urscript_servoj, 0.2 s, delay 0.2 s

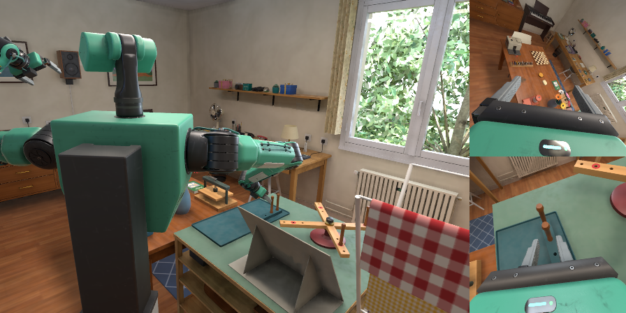R joints 75 41 -112 73 -142 67 115, 722 -459 115, 40 -58 -71, -82 -57 0, 35. L joints 18 85 38 117 -96 84 51, 467 515 746, 90 0 -44, 19 -89 41, 110. Torso joints 800. Base. Camera -722 -315 786, 96 3 -29, 4 -100 3
servoj([1.3050, 0.7154, -1.9500, 1.2679, -2.4861, 1.1650, 2.0157]) # right
rq_move(173) # right
servoj([0.3131, 1.4914, 0.6695, 2.0463, -1.6810, 1.4678, 0.8987]) # left
rq_move(0) # left
set_torso([0.800])
set_base([0.000, 0.000, 0.0000])

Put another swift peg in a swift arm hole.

servoj([1.2627, 0.6748, -1.9634, 1.1302, -2.4755, 1.0695, 1.9934]) # right
servoj([0.3130, 1.4892, 0.6698, 2.0470, -1.6823, 1.4686, 0.8981]) # left
set_base([0.000, 0.000, -0.0002])
